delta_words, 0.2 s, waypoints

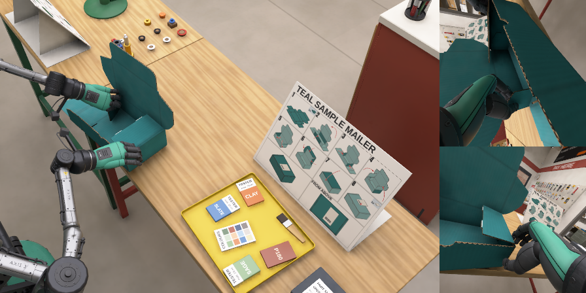R -280 1153 850, 32 89 33, 86 -42 29, 44, tips 15 16 124, 20 75 125, 4 75 125, -12 76 122, -28 79 109. L -361 1171 1095, 31 73 61, -88 -3 48, 0, tips 14 -38 124, 20 -51 126, 6 -49 124, -13 -48 122, -28 -50 110. Base. Camera 2048, 0 79 61, 100 0 0

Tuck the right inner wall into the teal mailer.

R left 1 away 5 tipnear 1 ccw 4 tipright 7 close 6t499503500i501497500m500498500r500496500l500496500 L right 1 down 9 near 1 tipaway 0 open 1t504473488i500517492m499506497r501503498l496498501 B500500500
